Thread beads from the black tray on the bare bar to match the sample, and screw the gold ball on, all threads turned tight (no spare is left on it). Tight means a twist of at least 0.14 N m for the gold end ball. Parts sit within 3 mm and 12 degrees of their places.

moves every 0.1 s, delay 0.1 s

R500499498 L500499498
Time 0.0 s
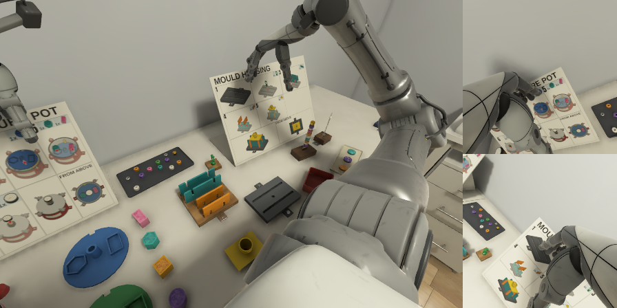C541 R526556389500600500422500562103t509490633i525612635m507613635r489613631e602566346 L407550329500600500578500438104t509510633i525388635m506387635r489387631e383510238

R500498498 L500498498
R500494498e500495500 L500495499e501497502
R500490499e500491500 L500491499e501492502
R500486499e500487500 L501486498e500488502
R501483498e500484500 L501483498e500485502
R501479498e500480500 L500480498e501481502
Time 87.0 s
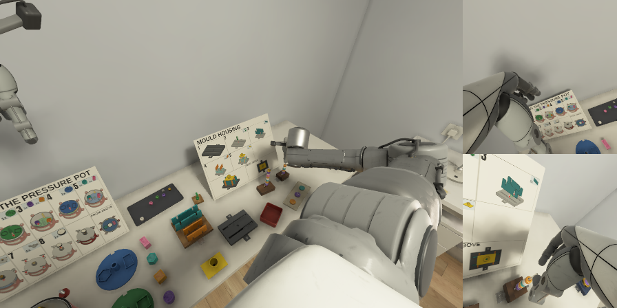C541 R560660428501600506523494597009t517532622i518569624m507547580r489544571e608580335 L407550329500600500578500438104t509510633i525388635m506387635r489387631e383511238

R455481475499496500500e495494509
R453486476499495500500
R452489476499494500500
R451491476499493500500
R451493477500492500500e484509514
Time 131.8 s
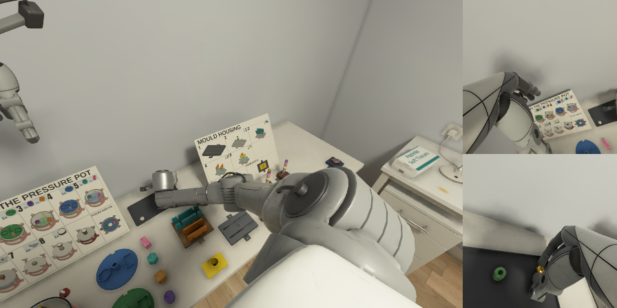C541 R426699410499600505483495598004t517536622i519566624m507547580r489543571e507621344 L408550329500600500578500438104t509510633i525388635m506387635r489387631e384510238

Rt500501500i500498499
Rt500504498i500494497m500500498r500500498
Rt501508497i502491495m500500496r500500497
Rt501509497i502490496r500500497
R501499498t501509497m500500497r500500497
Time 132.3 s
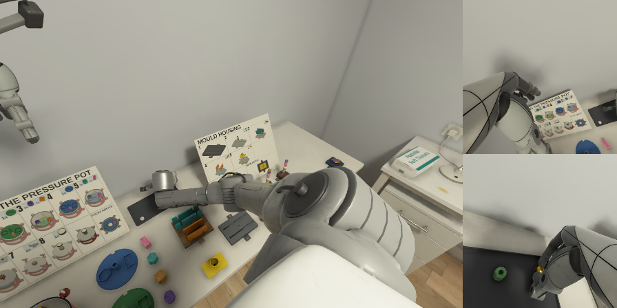C541 R426699410499600505483495598001t518538622i519564623m507547577r489543569e507621344 L408550329500600500578500438104t509510633i525388635m506387635r489387631e385510238

R501494498t500509497m500500497r500500497
R502489497t500509497m500500497r500500497
R509482492t500509497m500500497r500501497
R518476486t500509497m500500497r500501497e530499510
R528471480500499500500e541498512
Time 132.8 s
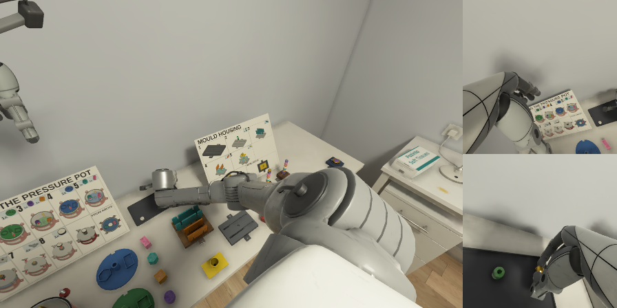C541 R429694407499600505483495598001t518538622i519564624m507547573r489544564e517621347 L408550329500600500578500438104t509510633i525388635m506387635r489387631e385510238

R535469476t500509497m500500497r500501497e547498510
R540470476499497499500e550496508
R542472477499496499500e550493506
R543473479499495499500t500509497m500501498r500502499e550489505
R544474481499495499500e550485505
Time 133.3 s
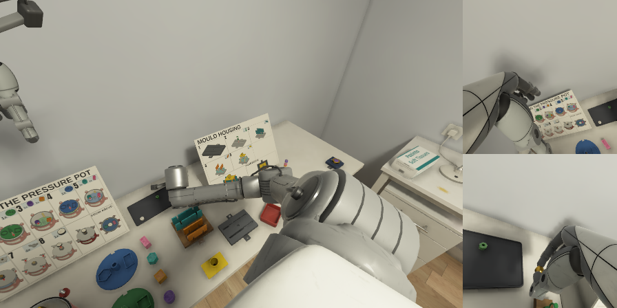C541 R448679396498600506479494597001t518538622i519564624m507547569r489545561e545618351 L408550329500600500578500438104t509510633i525388635m506387635r489387631e384510238

R546476483499495499500e550481504
R548476485500494500500e552476502
R549478487500493500500e552471501
R550479489499493499500
R552481493499493499500
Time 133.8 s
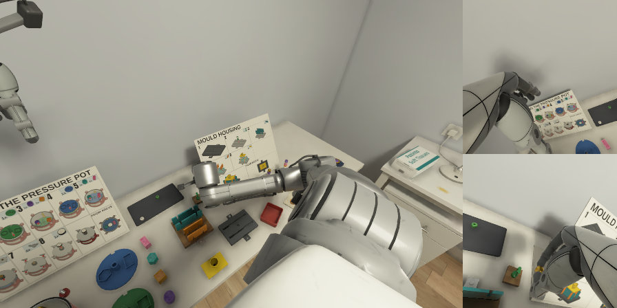C541 R473666388498600506468494594002t518538622i519564624m507548568r489547560e574604351 L408550329500600500578500438104t509510633i525388635m506387635r489387631e384510238

R552482496499493499500
R552484499499493500500
R553485502500493500500e542443493
R553487505500493500500
R552489508500493500500
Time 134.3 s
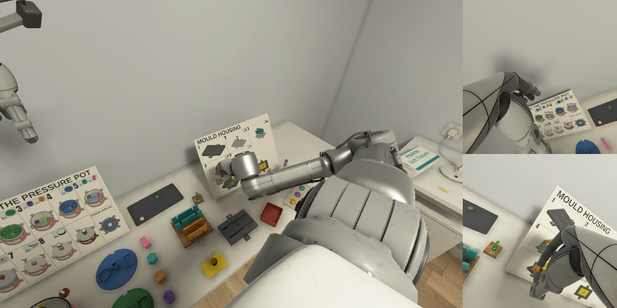C541 R501658388497600505456494589002t518538622i519564624m507548568r489547560e599576347 L408550329500600500578500438104t509510633i525388635m506387635r489387631e384510238

R552492512500493500500
R551494516500493499500
R550496519500493499500
R549498522500494500500
R548500526500494500500
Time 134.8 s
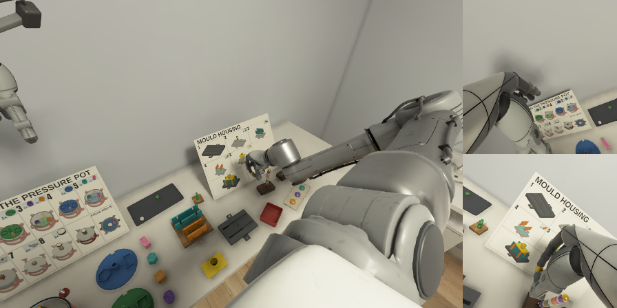C541 R528655397497600504444495583002t518538622i519564624m507548568r489547560e609555339 L407550329500600500578500438104t509510633i525388635m506387635r489387631e383510238

R546502528500494500500
R544504530500495500500
R542506532501495500500
R539507535501496500500
R537508536500497500500
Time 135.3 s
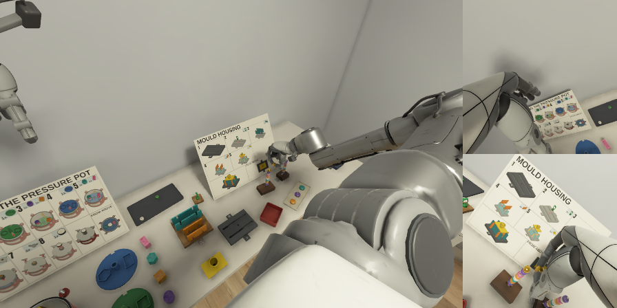C541 R552657414496600504435495576002t518538622i519564624m507548568r489547560e610555338 L407550329500600500578500438104t509510633i525388635m506387635r489387631e383510238

R534509536501497499500
R530510535501498499500e484521515
R521508527
R513505517
R506502507
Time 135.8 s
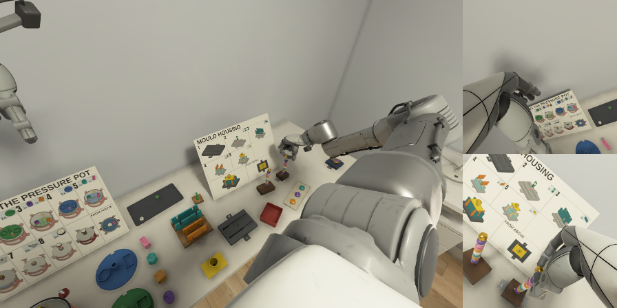C541 R567663432496600503432495573002t518538622i519564624m507548568r489547560e603563345 L407550329500600500578500438104t509510633i525388635m506387635r489387631e383510237

hold
hold
hold
R500503498
R500509498
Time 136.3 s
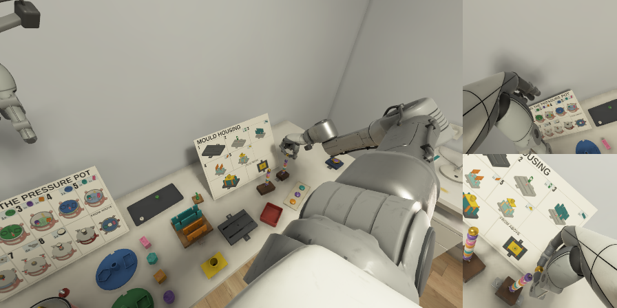C541 R568664434497600504433495574002t518538622i519564624m507548568r489547560e603565345 L407550329500600500578500438104t509510633i525388635m506387635r489387631e383510238

R500510498
R500508497
R500506497
R500504498
hold
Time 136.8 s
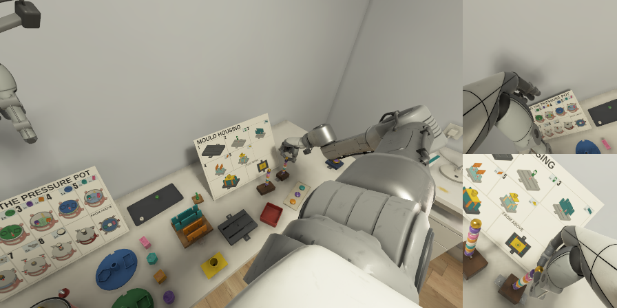C541 R568669433497600504433495574002t518538622i519564624m507548568r489547560e602569345 L407550329500600500578500438104t509510633i525388635m506387635r489387631e383510237

R500500498
hold
hold
R501499498500514500500
R501499498500530500500
R500499497500543500500
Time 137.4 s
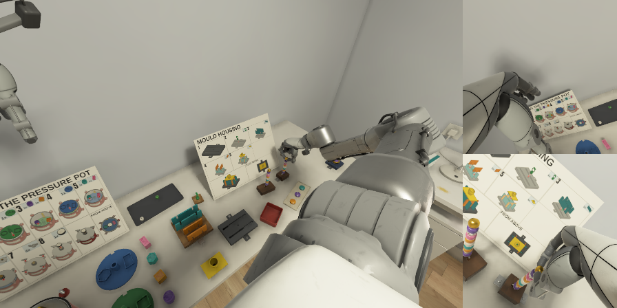C541 R568669433497600504450495586001t518538622i519563623m507548568r489547560e604568344 L407550329500600500578500438104t509510633i525388635m506387635r489387631e383510238

R499499497501553500500
R499499497501557499500e493506506
R499499497500558499500
R499499498500558499500e478526515
R499499497500558499500
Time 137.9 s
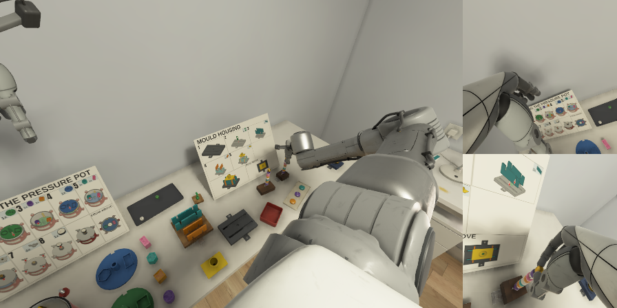C541 R568669433500600505539495592001t518538622i519563623m507548568r489547560e600572346 L407550329500600500578500438104t509510633i525388635m506387635r489387631e383510238

R499499497499558498500
R498499498499558498500e454543519
R497499498499557499500
R497499498499556499500
R497499497499546499500
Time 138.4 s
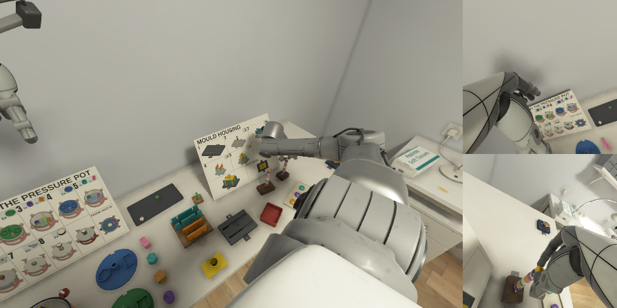C541 R568670433504600502599496510001t518538622i519563623m507548568r489547560e578593355 L407550329500600500578500438104t509510633i525388635m506387635r489387631e383510238

R497499497499533499500t501507498i501494497
R499499497499518499500t500502499i500498499
Rt500499500i500501500
hold
Rt500499500i500501500
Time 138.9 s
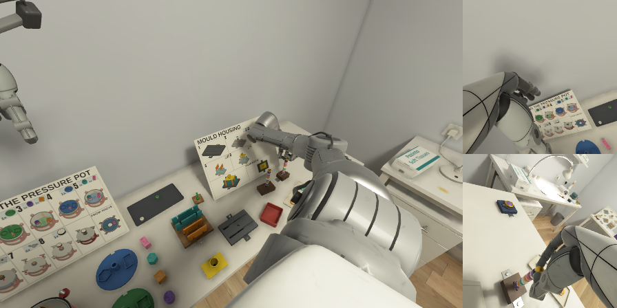C541 R568670432504600499595495470004t517536622i519565623m507548568r489547560e568596359 L408550329500600500578500438104t509510633i525388635m506387635r489387631e384510238

Rt500499500i500501500
Rt500497500i500503500
Ri500503500
Rm500500502r500499502
Rt500499500i499502500m500499506r500498505
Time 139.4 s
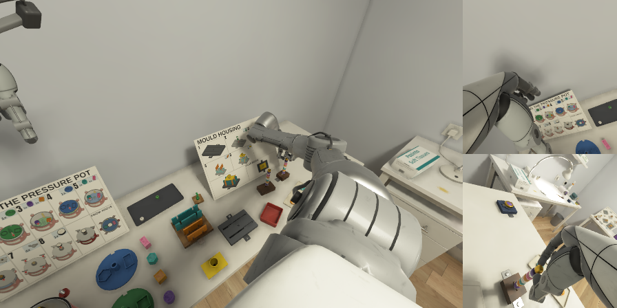C541 R568670432505600498595495470008t517534622i519568624m507548568r489547560e567596359 L408550329500600500578500438104t509510633i525388635m506387635r489387631e384510237

R501498498500498500500t500499500i499501500m500499506r500499506
R501499499500486500500m500500507r500499506
R501500499500471500500m499500506r500499505e529490491
R502499498501457500500m499500505r500498504
R502498497501448500500r500499503
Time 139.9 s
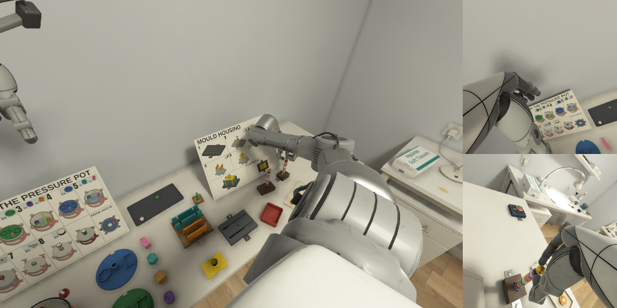C541 R568670432506600500600494499009t517533622i518569624m507547577r489544569e580592354 L408550329500600500578500438104t509510633i525388635m506387635r489387631e384510237

R502498497500444501500m500500502e547465483
R501499498500443501500
R500499498500442501500
R500499498500442501500e527462487
R500498499500442502500
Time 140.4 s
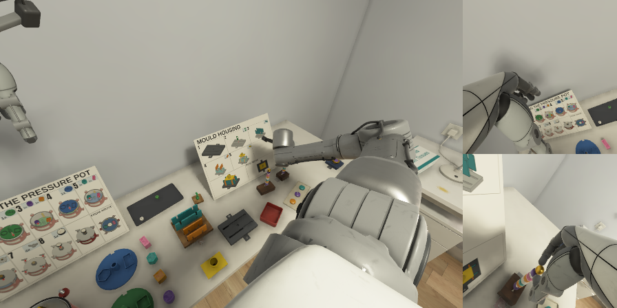C541 R568670433504600504550494586009t517532622i518570624m507547580r489544571e600572347 L407550329500600500578500438104t509510633i525388635m506387635r489387631e383510238

R501498499500442502500
R501498499500442502500
R502498499500444502500
R502498499500454502500
R501498499500467502500
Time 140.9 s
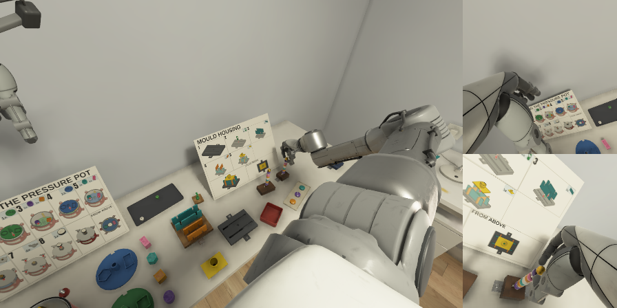C541 R568670433499600505451496587009t517532622i518570624m507547580r489544571e603568344 L407550329500600500578500438104t509510633i525388635m506387635r489387631e383510238

R501498498500482501500
R501497498500494501500t500501500i500498500
Rt501504500i501495500
hold
R500499498t501504500i501495500
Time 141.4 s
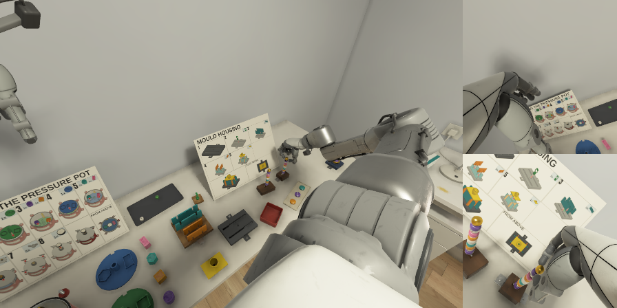C541 R568670433497600504432495573006t517535622i519567624m507547580r489544571e602570345 L407550329500600500578500438104t509510633i525388635m506387635r489387631e383510238

Rt501504500i500495500
Rt500499500i500499499
Rt500503499i500496498m500500499r500500499
Rt500507498i501493496m500500497r500500497
R501499498500502500500t501510497i502491496
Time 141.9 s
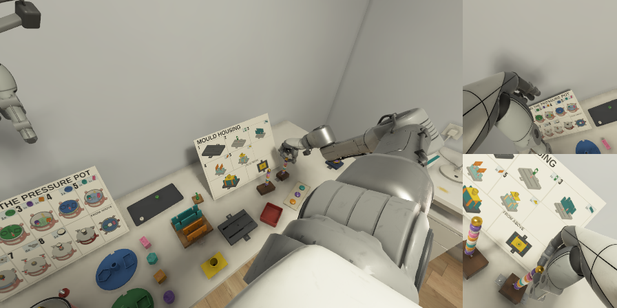C541 R568670433497600504432495573002t517537622i519564623m507547579r489544570e602570345 L407550329500600500578500438104t509510633i525388635m506387635r489387631e383510238

R500498498500514500500t500509497i501492496m500500497r500500497
R500498498500529500500t500509497i501491496m500500497r500500497
R500498498501543500500t500509497m500500497r500500497
R500498497501553500500t500509497m500500497r500500497e500498501
R499498497500557500500t500509497m500500497r500501497
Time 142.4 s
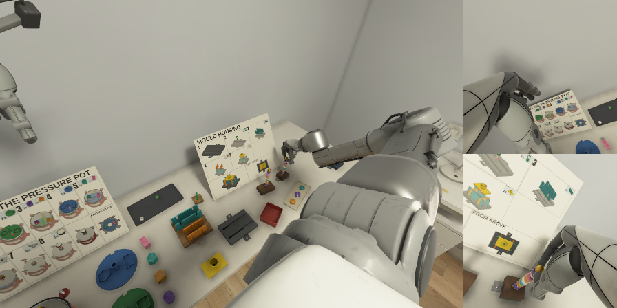C541 R568670433498600505486495599001t518538621i519563623m507547574r489544565e605567343 L407550329500600500578500438104t509510633i525388635m506387635r489387631e383510238

R499498498500558499500t500509497m500500497r500501497
R499499498500558498500t500509497m500500497r500501497
R499499497500558498500t500509497m500500497r500501498
R498498497499558499500t500509497m500501497r500501498
R498498497499558499500t500509497r500501499
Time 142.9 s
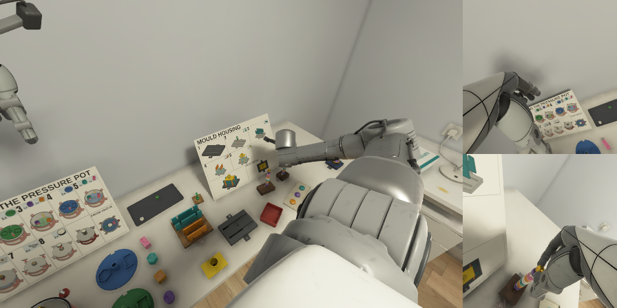C541 R569670433502600504581496559001t518538621i519563623m507547569r489546561e594581349 L407550329500600500578500438104t509510633i525388635m506387635r489387631e383510238

R497498498499557498500t500509497m500501499e446540522
R497498499499555498500t500509497
R497498499499546498500t500509497
R497498497499534499500t500507498i501493497
R498498497499518499500t500502499i500498499
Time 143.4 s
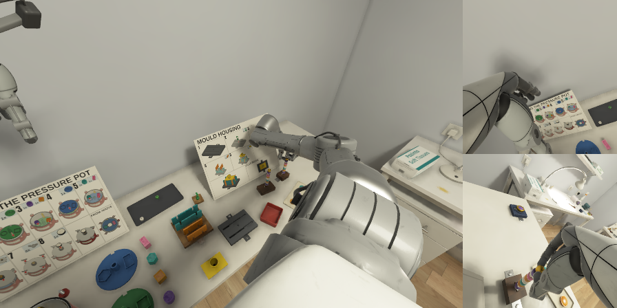C541 R568670432504600499596496471002t518537622i519563623m507548568r489546560e570596358 L408550329500600500578500438104t509510633i525388635m506387635r489387631e384510237

R500498497500506499500t500499500i500501500
hold
Rt500499500i500501500
hold
Rt500497500i500503500
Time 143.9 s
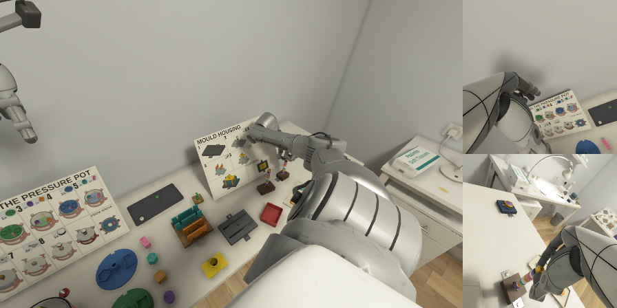C541 R568670432505600499595495470005t517535622i519565623m507548568r489546560e567596359 L407550329500600500578500438104t509510633i525388635m506387635r489387631e383510238

hold
Rt500498500m500500501
Ri500502500m500499506r500498505
R501498498500498500500i499501500r500497507
R501498499500486500500t500499500m500500507r500497507
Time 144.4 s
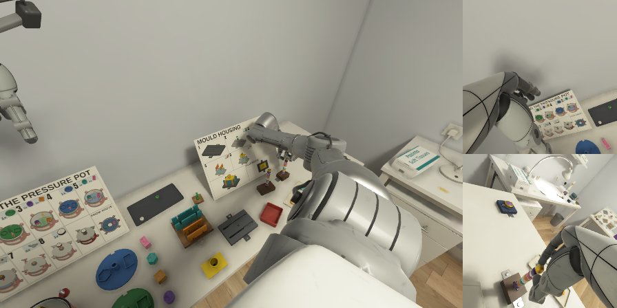C541 R568670432505600499596495473008t517533622i518569623m507547573r489543566e567596359 L408550329500600500578500438104t509510633i525388635m506387635r489387631e384510237

R501499499500471500500m500500506r500500506e529489491
R502499498500457500500m500500502
R502498497500448501500m500500502
R502498497500444501500m500500502r500500501
R501498498500442501500e543461482
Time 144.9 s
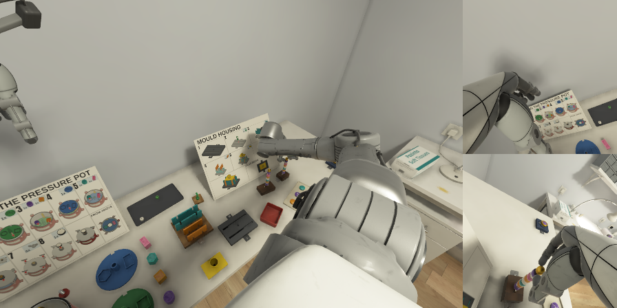C541 R568670433506600502588494548009t517532622i518569623m507547578r489544571e590585351 L408550329500600500578500438104t509510633i525388635m506387635r489387631e383510238

R500498498500442501500m500500502
R500498498500442502500e528462487
R500499499500442502500
R501498499500442502500
R501498499500442502500
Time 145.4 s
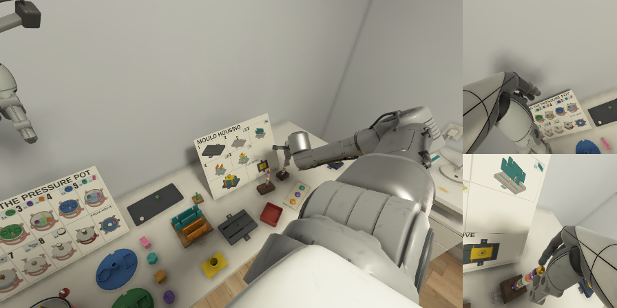C541 R568670433502600505499495600009t517532622i518569623m507547580r489544571e604567344 L407550329500600500578500438104t509510633i525388635m506387635r489387631e383510238

R502498499500444502500
R502498499500454502500
R501498499500467502500
R501498498500482502500
hold
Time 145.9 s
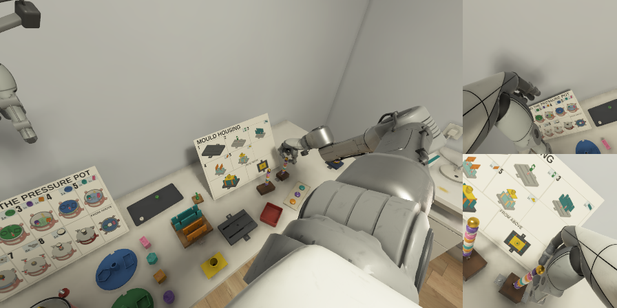C541 R568670433497600504432495573009t517532622i518569623m507547580r489544571e602569345 L407550329500600500578500438104t509510633i525388635m506387635r489387631e383510237

hold
hold
R500498499t500501500i500499500
Rt501504500i501495500
hold
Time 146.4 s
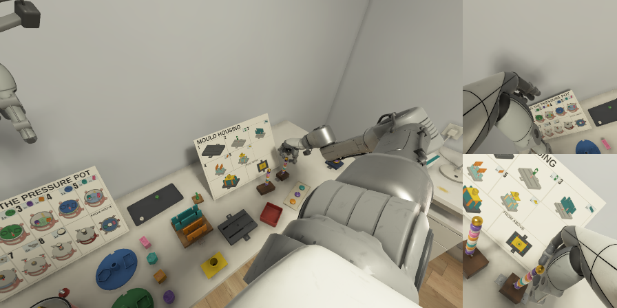C541 R568670433496600504432495573006t517534622i519567624m507547580r489544571e601570346 L407550329500600500578500438104t509510633i525388635m506387635r489387631e383510238

Rt501504500i501495500
Rt500504500i500495500
Rt500501500i500498499
Rt500504499i500495498m500500499r500500499
Rt500508497i501492495m500500496r500500497
R500499498500502500500t501509497i502491496
R500498498500514500500t501510497i502491496m500500497r500500497
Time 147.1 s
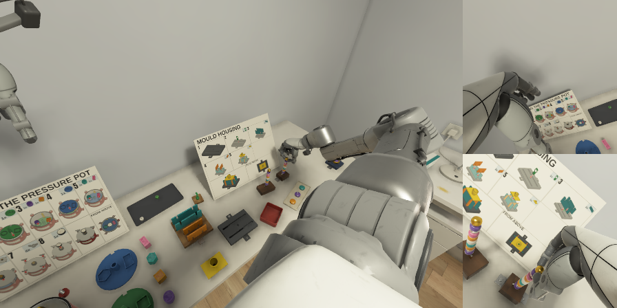C541 R568670433496600504433495574002t517537622i519563623m507547577r489544569e602569345 L407550329500600500578500438104t509510633i525388635m506387635r489387631e383510238

R500498497501529500500t501510497m500500497r500500497
R500498497501543500500t500509497m500500497r500500497
R500498497500553500500t500509497m500500497r500500497e499497502
R500498497500557499500t500509497m500500497r500501497
R499498498501557499500
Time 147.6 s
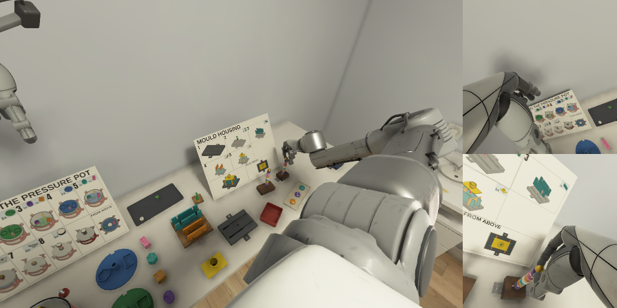C541 R568670433499600505497495600001t518537622i519563623m507547573r489544564e603568344 L407550329500600500578500438104t509510633i525388635m506387635r489387631e383510238

R499499497500558499500t500509497m500500497r500501497
R499499497499558499500
R498498497499558498500e462541519
R498498498499558498500t501509497m500501498r500502499
R497498498499558498500
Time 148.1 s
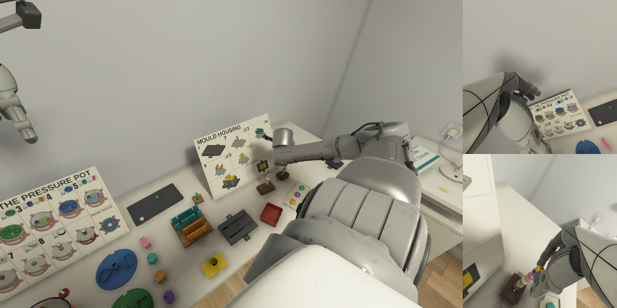C541 R569670433503600504586496550001t518537622i519563623m507547569r489545561e589585351 L407550329500600500578500438104t509510633i525388635m506387635r489387631e383510238

R497498498499556499500
R497498498499545499500
R497498497499533499500t501507498i501493497
R499498497499518499500t500502499i500498499
R500498497t500499500i500501500
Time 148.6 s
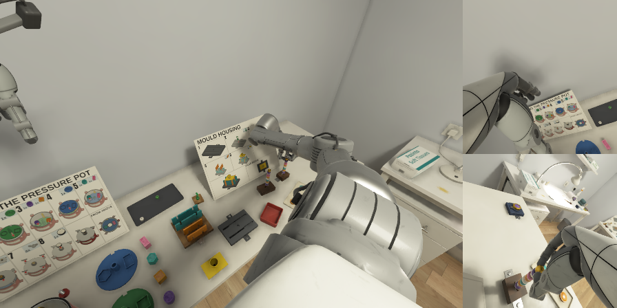C541 R568670432504600499596496471002t518537622i519563623m507548568r489547560e568597358 L408550329500600500578500438104t509510633i525388635m506387635r489387631e384510237

R500498497500501499500
R500498498t500499500i500501500
hold
Rt500497500i500503500
hold
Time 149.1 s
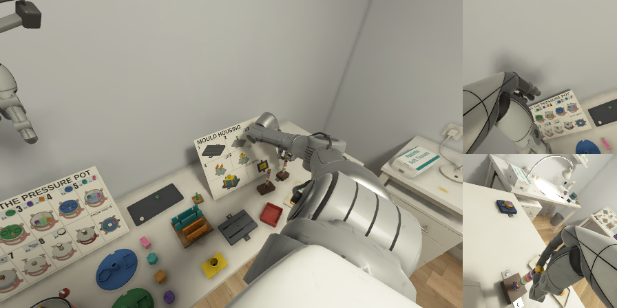C541 R568670432505600498595495469005t517535622i519565624m507548568r489547560e567597359 L407550329500600500578500438104t509510633i525388635m506387635r489387631e383510237

Ri500503500m500500501r500499501
Ri499502500m500499506r500498505
R501499498500498500500m500499509r500497507e499497502
R501499498500486500500m500499508r500498507
R501498498500471500500m500500506r500499506
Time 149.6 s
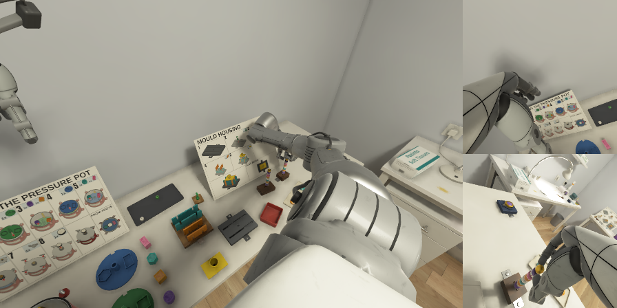C541 R568670432505600498596495473009t517533622i518569624m507547575r489544566e570595358 L408550329500600500578500438104t509510633i525388635m506387635r489387631e384510237

R502498497500457500500
R502498498501448501500m500500503
R502498498500443501500r500500501e547464483
R501498498500442501500
R500498498500442501500
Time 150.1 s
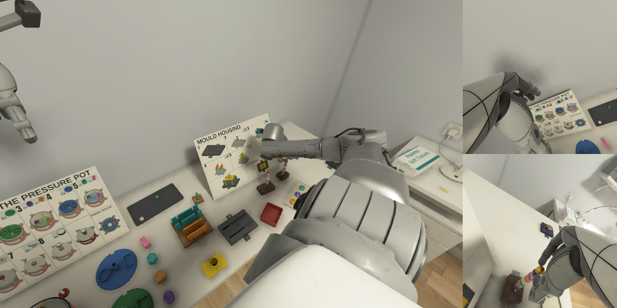C541 R568670433506600503582494558009t517532622i518569624m507547580r489544571e594580350 L407550329500600500578500438104t509510633i525388635m506387635r489387631e383510238

R500499499500442502500e527464487
R500498499500442502500
R501498499500442502500
R501498499500442502500
R502498499500444502500
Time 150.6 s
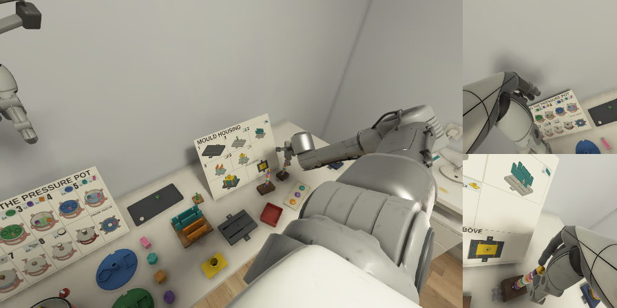C541 R568671433501600504488496599009t517532622i518569624m507547580r489543571e604567344 L407550329500600500578500438104t509510633i525388635m506387635r489387631e383510238

R502498498500454502500
R501497499501467502500
R500497499500482502500
Rt500501500i500498500
Rt500504500i500495500
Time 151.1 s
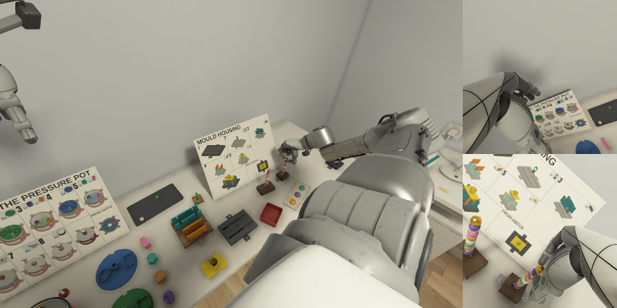C541 R568670433497600503432495573009t517533622i518569624m507547580r489543571e601570345 L407550329500600500578500438104t509510633i525388635m506387635r489387631e383510237

R501498498
Rt501504500i501495500
Rt501504500i501495500
Rt500501500i500498499
Rt500504498i500495497m500500498r500500499
Rt500508497i501492495m500500496r500500497
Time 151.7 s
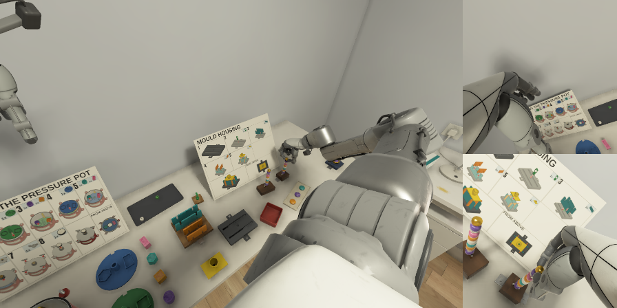C541 R568670433496600503432495573003t517536622i519564624m507547580r489543571e601570346 L407550329500600500578500438104t509510633i525388635m506387635r489387631e383510238

R500499498501502500500t501510497i502491496
R500498498501514500500t501509497m500500496r500500497
R500498498500529500500t501509497m500500497r500500497
R500498497500543500500t500508497i501491496m500500497r500500497
R500498497500553500500t501509498m500500497r500500497e500497501
